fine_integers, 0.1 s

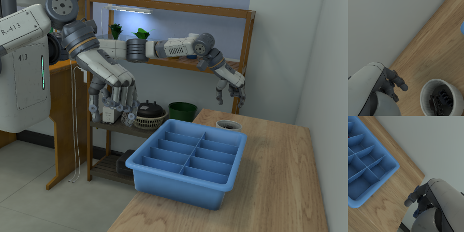R 476 -219 213, 1 -9 -100, 99 17 0, 33, tips 15 13 125, 15 80 125, 6 43 74, -10 40 66, -21 39 59. L 648 319 122, 2 25 -97, -100 -2 -3, 32, tips 15 -14 124, 16 -79 126, 7 -43 74, -10 -41 65, -21 -39 59. Camera 763 -785 460, -26 90 -35, 95 30 9
47628,-21923,21341,19795,23486,-931,3330,1532,1341,12450,1521,8018,12542,616,4323,7436,-976,4004,6589,-2096,3949,5918,64769,31933,12226,-20936,20525,2394,3166,1472,-1433,12439,1552,-7874,12569,657,-4324,7367,-998,-4066,6505,-2109,-3924,5867

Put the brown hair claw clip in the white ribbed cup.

47613,-21921,21356,19793,23484,-929,3313,1474,1284,12451,1526,7980,12545,617,4324,7447,-980,4004,6594,-2069,3951,5928,62110,31897,16226,-20953,20525,2420,3138,1454,-1442,12439,1555,-7892,12570,658,-4327,7383,-1003,-3993,6537,-2071,-3921,5879
